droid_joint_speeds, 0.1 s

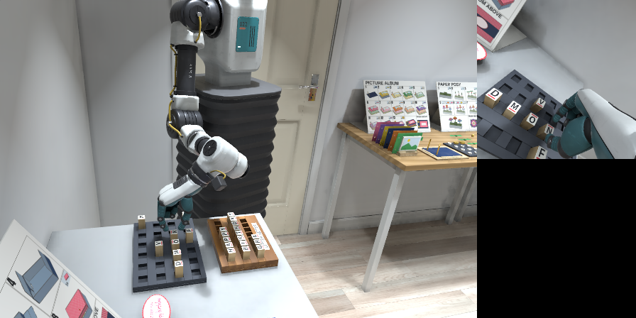R joints 8 9 85 -29 -105 103, 362 -407 51, -2 -4 -100, -34 -94 4, 12, tips 15 28 124, 15 66 126, 6 43 75, -10 40 66, -22 39 60. Torso joints 460. Base. Camera 1031 -716 578, -73 55 -41, 57 82 7

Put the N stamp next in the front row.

[0.00, -0.02, -0.17, 0.00, 0.14, 0.09, 0.88, 0.000, 0.000, 0.000, 0.000, 0.000, 0.000, 0.000, 0.000, 0.000, 0.000, 0.000, 0.000, 0.000, 0.000, 0.000, 0.000, 0.000, 0.000, 0.00]
